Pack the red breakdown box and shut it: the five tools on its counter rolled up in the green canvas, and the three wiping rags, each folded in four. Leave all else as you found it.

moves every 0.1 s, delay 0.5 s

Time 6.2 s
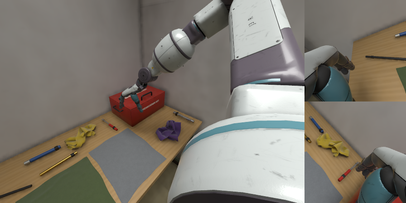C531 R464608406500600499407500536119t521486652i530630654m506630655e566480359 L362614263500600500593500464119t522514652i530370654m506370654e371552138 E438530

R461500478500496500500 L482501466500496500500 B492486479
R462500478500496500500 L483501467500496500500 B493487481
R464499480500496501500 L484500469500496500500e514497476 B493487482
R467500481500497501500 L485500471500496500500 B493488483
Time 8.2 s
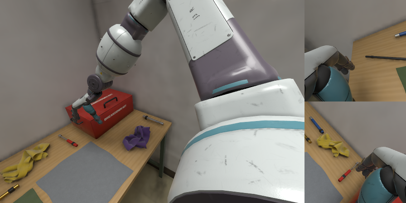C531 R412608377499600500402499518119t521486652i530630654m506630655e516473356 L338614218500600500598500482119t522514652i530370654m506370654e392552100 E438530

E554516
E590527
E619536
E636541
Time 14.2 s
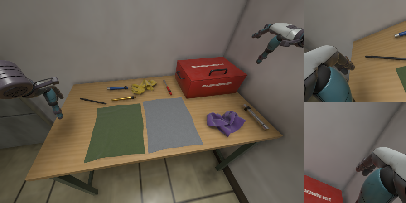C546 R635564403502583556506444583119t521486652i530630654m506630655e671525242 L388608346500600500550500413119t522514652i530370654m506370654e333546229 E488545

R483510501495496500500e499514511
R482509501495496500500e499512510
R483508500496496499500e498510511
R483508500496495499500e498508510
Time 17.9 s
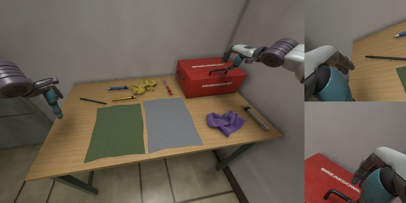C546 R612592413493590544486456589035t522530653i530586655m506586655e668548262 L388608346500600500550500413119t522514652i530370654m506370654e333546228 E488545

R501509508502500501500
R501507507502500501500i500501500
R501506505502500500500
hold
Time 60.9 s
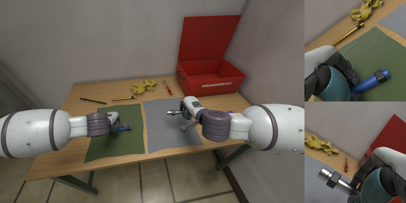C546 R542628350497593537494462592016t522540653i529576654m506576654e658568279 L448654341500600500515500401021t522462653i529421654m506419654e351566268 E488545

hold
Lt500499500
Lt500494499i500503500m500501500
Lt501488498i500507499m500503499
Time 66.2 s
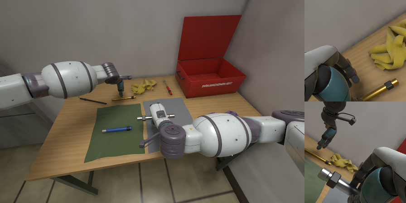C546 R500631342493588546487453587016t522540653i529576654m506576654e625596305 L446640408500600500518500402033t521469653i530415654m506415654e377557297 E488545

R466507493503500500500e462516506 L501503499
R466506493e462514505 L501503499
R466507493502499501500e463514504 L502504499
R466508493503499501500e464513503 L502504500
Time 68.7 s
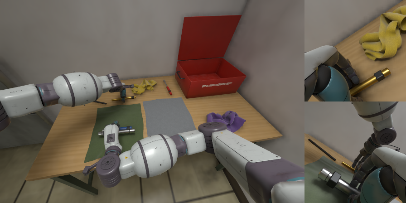C546 R448652333491582557487443581016t522540653i529576654m506576654e567625313 L448655408500600500518500402031t521468653i530416654m506416654e380565298 E488545

Rt500500499i500501500m500501500 Lt501494500
Rt500497500i500504500m500504500 Lt501493500i500505500m500499500
Rt500494500i500506500m500506500 Lt500493499i500501499
Lt500492499
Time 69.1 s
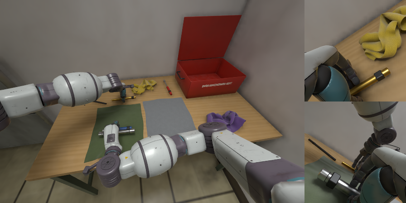C546 R448652333491582557487443581019t521537653i530577655m506577654e567625313 L448655408500600500518499402026t521466654i530419654m506420655e380565298 E488545

Rm500503500 Lt500492499
hold
Lt500494499
Lt501494499
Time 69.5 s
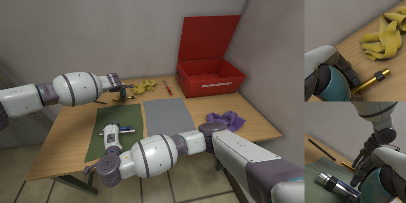C546 R448652333491582557487443581023t521536653i530580654m506580654e567625313 L448655408500600500518500402020t521462654i530423655m506420655e380565298 E488545

Lt501494498i500502499m500502499
Lt502484494i500509497m500506498
Lt503474490i500516495m501509497
Lt504471488i499518494m501509497
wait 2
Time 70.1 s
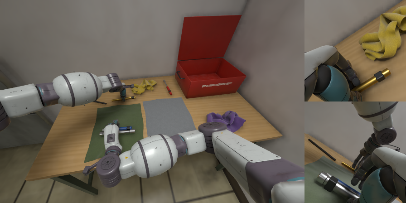C546 R448652333491582557487443581031t521533653i530583654m506584654e567625313 L448655408500600500518500402014t521456654i530422654m506420655e380565298 E488545

hold
R500496498i500501500m500501500 L499501500
R500490496499500500500t500498500i500502500e498496503 L499499500
R501483494498500500500m500501500e497495505 L499496500
R502478495497500500500m500501500e497494506 L499493500
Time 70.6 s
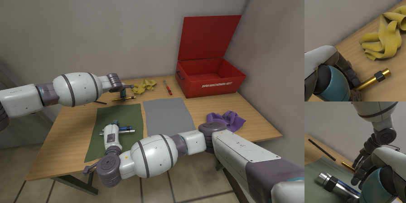C546 R448652333491582557487443581031t521533653i530583654m506584654e567625313 L448655408500600500518500402009t521453653i529424654m506423654e380565298 E488545

R508472499495502499500e500493506 L500488500
R515465507494504499500e504490508 L500488500t502485494i500510496
R526464515492507499500e511488508 L501486501t502491496i500508497m500501499
R535469519492509499500e517489506 L501488500t502490496i500510497
R541474522493511499500e522490504 L501489500t500511504i501495502m499496503
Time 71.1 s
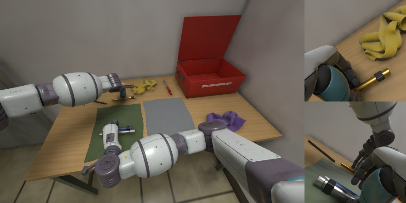C546 R448648332491582556487443582033t521531653i530585654m506585654e567623313 L448655408500600500518500402007t521452652i529424654m506423654e380565298 E488545

R543478522493512499500e523495499 L500489500t500508504i501499502m499499503
R542484523493512500500e520518481 L499491500t500505503i500501501
R540488523494511500500e513540461 L499491500i500504500m500504500
R541495525495512499500e507549452 L500494500i500505500m500505500
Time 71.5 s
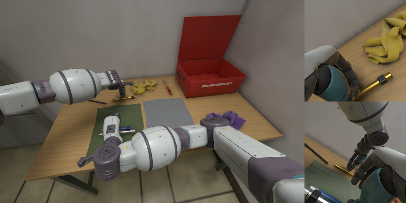C546 R454636333494587549491451586034t521531653i530585654m506585654e569620316 L448649408500600500518500402000t521441649i529428653m507430651e379562298 E488545

R534496522497510499500e502534464 L500492500i500504500m500505500
R519501512 Li500505500m500505500
L500501500t500497499i500503499m500501499
Lt502485495i500510496m501504498
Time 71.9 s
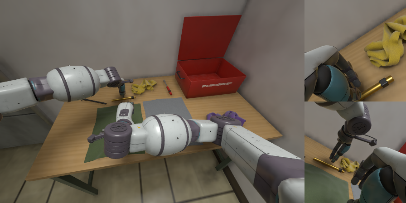C546 R470626342501592540504460591034t521531653i530585654m506585654e578619315 L448645408500600500518500402001t521449653i530427655m506428654e378560298 E488545

R499500500501501500500 Lt503477491i499514494m501506497
R500500500 Lt502486495i499509497m500503499
Lt501494498i499505498m499500500
R500500500 L500500500t500501500i500501500m500498501
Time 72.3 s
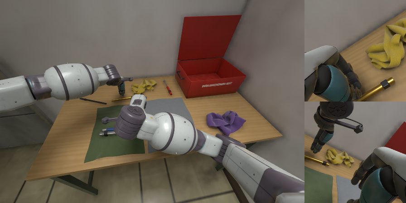C546 R483625349505594533515466593034t521531653i530585654m506585654e580633301 L448642408500600500518500402000t521448653i530432655m506434654e377559297 E488545

hold
hold
hold
hold
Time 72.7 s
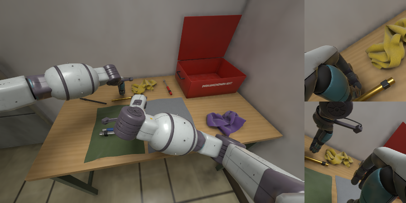C546 R483625349506594535516465592034t521531653i530585654m506585654e580633301 L448643408500600500518500402000t521445652i530433655m506436653e378559298 E488545

Lt501499500i501500500
Lt500510502i500487503m500506494
Lt500526504i498468504m501515475
Lt500545503i495457502m502515454
Lt501553498i494460497m502504451
Li494474495m501497470
Lt501522496i496483495
Lt500509497m500498496
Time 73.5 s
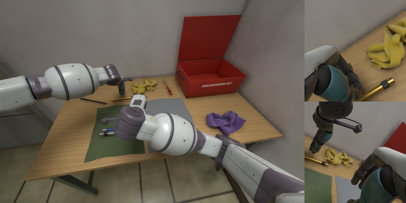C546 R483625349506594535516465592034t521531653i530585654m506585654e580633301 L448643408500600500518500402000t521449653i530429656m506436653e378559298 E488545

Lt500504499
Lm500499498
hold
hold
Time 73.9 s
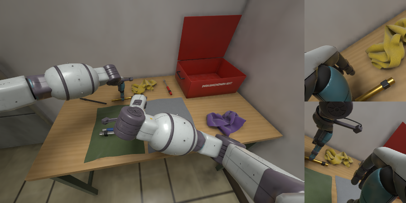C546 R483625349506594535516465592034t521531653i530585654m506585654e580633301 L448643408500600500518500402069t521505654i524381656m508448597e378559298 E488545

hold
hold
hold
R506499503500501500500e502503496 Lt500495501i500501500
R512499507499503500500e504504494 Lt500492501i500504500
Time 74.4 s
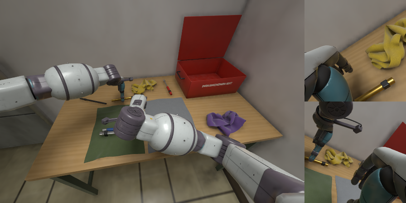C546 R483625349506594535516465592034t521531653i530585654m506585654e580633301 L448643408500600500518500402083t522514652i522374654m508446593e378559298 E488545

R519499511499504500500e507504492 Lt500490501i500507500
R523498514499505500500e509503492 Lt499490500i499506499
R526499516499506500500e510504492 Lt499489500i499507499
R526498517499507500500e508503493 Lt500489500i500507499
R525499517499507500500e507503493 Lt500490500i500509500
R524498517499507500500e506503494 Lt501490496i500510495
R524499517499507500500e505503495 Lt501490489i501510490
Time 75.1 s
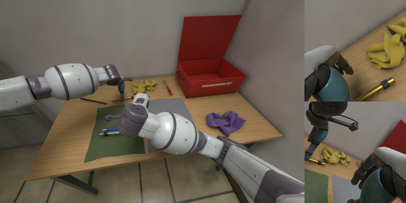C546 R487624352507594533519466592034t521531653i530585654m506585654e581634299 L448643408500600500518500402071t522505653i522381656m508446593e378559298 E488545

R524499518499507500500e504503495 L500501500t502490484i502510485
R524498519499507500500e503503495 Lt502493487i503509486
R524498519500507500500e501502496 Lt501493490i502509491
R523499519500508500500e500503497 L500501500t501492495i502509496
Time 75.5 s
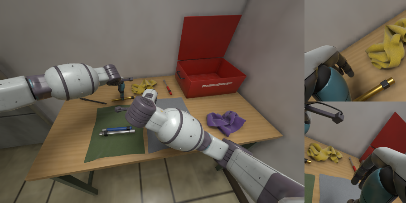C546 R498624358509595531527468591034t521531653i530585654m506585654e585636295 L448643408500600500518500402053t521492653i522391655m508446593e378559297 E488545

R522499520499508500500e497503497 Lt500490497i501509499
R522499521499508500500e494503498 L499501500t500492499i501505500
R521499521499508500500e493503499 Li500504500
R521500522499509500500e490504500 Lt500499500i500502500
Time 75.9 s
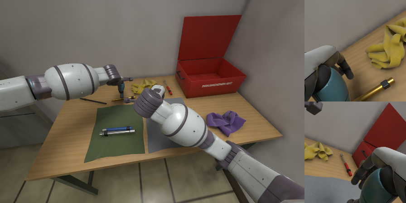C546 R508623365511595528536470588034t521531653i530585654m506585654e586637293 L448643408500600500518500402032t524479638i524407639m508446593e378559298 E488545

R519499523499510501500e487503501 L500500500
R518500524499510501500e483503502 L500501500t500500501
R517500525500510500500e480503504 Lt500499499i500503499m500500499
R514499527500511500500e476502506 Lt500499500i500500501
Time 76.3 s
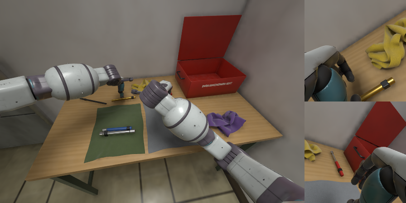C546 R517623373513596525545472585034t521531653i530585654m506585654e585638292 L448643408500600500518500402016t524468633i526417635m508446593e378559298 E488545

R511499528500512500500e472499509 L500501500t500499500i500499500
R508499529499512501500e469497511
R505501528499512501500e468496512 Lt500499500m500500501
R503502528500512501500e470493513 L500501500
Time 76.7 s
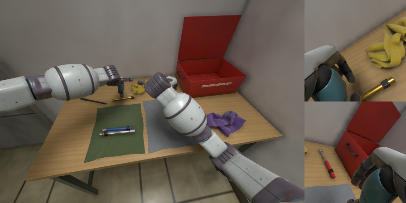C546 R525623382515597521556474579034t521531653i530585654m506585654e580639293 L447643408500600500518500402014t524467633i526419635m508446593e378559297 E488545

R501503529500512500500e473490514 L500501500
R501506529500512500500e477488516 L500502500
R500508529500512501500 L500502500
R500510529500512501500 L500502500
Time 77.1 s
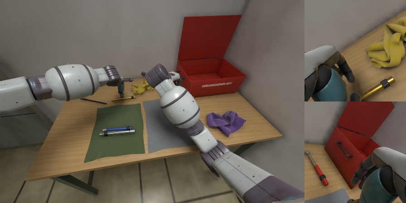C546 R530623393517597517568476569034t521531653i530585654m506585654e569639296 L448644408500600500518500402013t524466633i526419635m508446592e378559298 E488545

R499511529500511501500 L500501500
R499512529501511501500 L500502500
R498513528501511501500 L500502500
R498513528501511501500 L500502500
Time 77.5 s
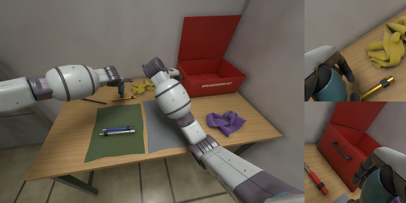C546 R531624404518598512579478557034t521531653i530585654m506585654e558636302 L448644408500600500518500402012t524465633i526418635m508446593e378560298 E488545

R498513528500510501500 L500502500
R498514528500510501500 L500502500
R497513526501510501500 L500502501
R496511522501508501500
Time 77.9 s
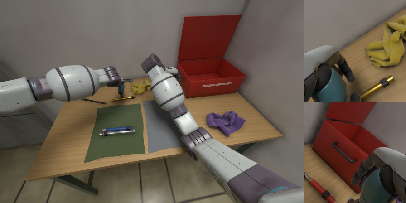C546 R531629415518598508588480544034t521531653i530585654m506585654e549630309 L448645408500600500518500402012t524465633i526418635m508446593e378560297 E488545

R497508517501506501500 L500501500
R498504509
R499501503501501500500
hold
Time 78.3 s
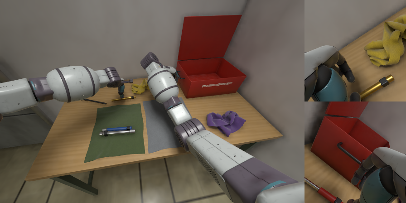C546 R531635426518598504594482530034t521531653i530585654m506585654e541621316 L448646408500600500518500402012t524465633i526418635m508446593e378561297 E488545

L500500500
hold
R501503502500500501500 L500502500
R502507505499500503500 L500505501500499500500
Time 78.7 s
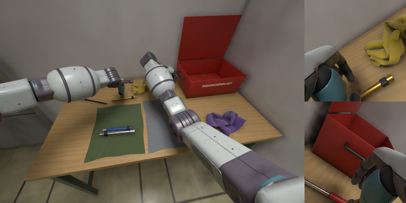C546 R530638433517599503596483521034t521531653i530585654m506585654e535614320 L448646408500600500518500402012t524465633i526418635m508446593e378561297 E488545

R503512508499500506500 L499509502
R504516511499500508500t500504500i500497500m500498500 L499512502500499500500
R504520511498500509500t500500501i500499500m500499500 L499515502500499500500
R504522510498500508500t500505499i500497499m500498499 L500518502500498500500
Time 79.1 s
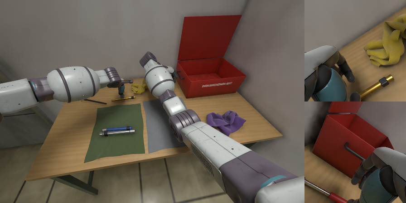C546 R529638433517598503596483521034t521531653i530585654m506585654e535614320 L448646408500600500518500402012t524465633i526418635m508446593e378561298 E488545

R502520507499500506500t500499500i500501500m500501500 L500517501e505507502
R502517503500500503500m500501500 L500515500e504505502
R500513500500500502500 L499511500
R500512499 L500511500
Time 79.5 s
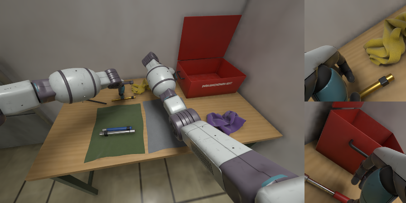C546 R530643436510599502597490521033t521531653i530585654m506585654e535612321 L447649408500600500519500402012t524465633i526418635m508446593e379563298 E488545

R500510500 L500509500
R501508500 L500508500
R501505500500500501500 L500505500
R500502500
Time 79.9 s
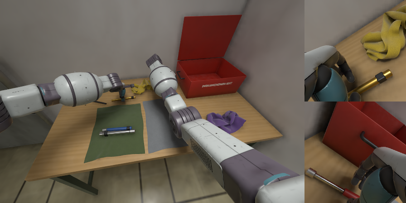C546 R531651438502600500598498521031t521533653i530584654m506584654e535611322 L447656409500600500521500402012t524465633i526418635m508446593e381566298 E488545

hold
Li500500501
hold
L500502500
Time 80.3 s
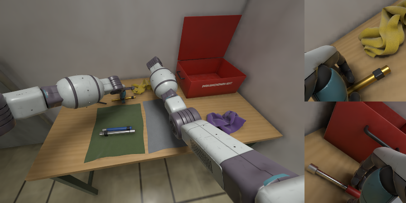C546 R531655438501600500598499521032t521532653i530584654m506585654e535612322 L447660409500600500521500402012t524465633i526418635m508446593e382568299 E488545

R500501500 L500503500
R500503501 L500504500
L500505500
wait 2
Lt500499500i500501501
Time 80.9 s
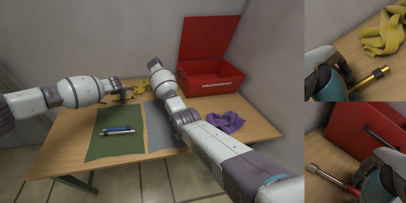C546 R531656438500600500598500521032t521532653i530584654m506585654e535612322 L447660409500600500521500402012t524465633i526419635m508446593e382569299 E488545

Lt500496500i500504501
Rt501499501
Lt500496500i500504501
Lt500502500i500504501
Li500504501
Rt501498500 Li500504501
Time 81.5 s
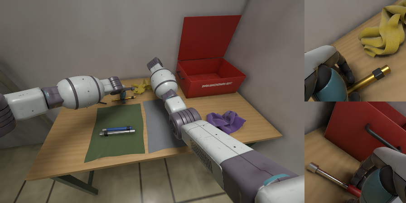C546 R531656439500600500598500521032t521532653i530584654m506585654e535612322 L447660409500600500521500402012t524465633i526419634m508446593e382569299 E488545

Li500504501
R500502500 Li500504501
Li500504501
Lt500498500i500499500m500500499
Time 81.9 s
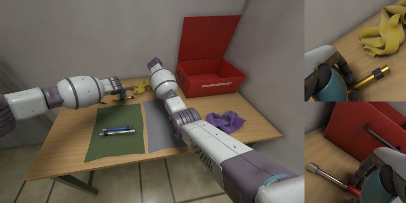C546 R531656439500600500598501521032t521532653i530584654m506585654e535612322 L447660409500600500521500402006t524462633i527424635m508446593e382569299 E488545

Lt500496499i500501499m500500496
Lt500496499
Lt500496499i500503499m500500496
Lm500500496
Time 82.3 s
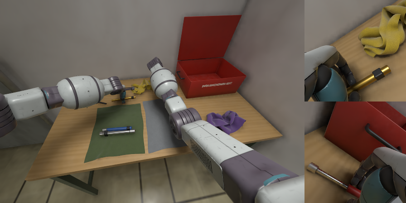C546 R531656439500600500598501521032t521532653i530585654m506585654e535612322 L447660409500600500521500402006t524464633i527429635m508446593e382569299 E488545

Lm500500496
Lm500500496
Li501503500m500500496
hold
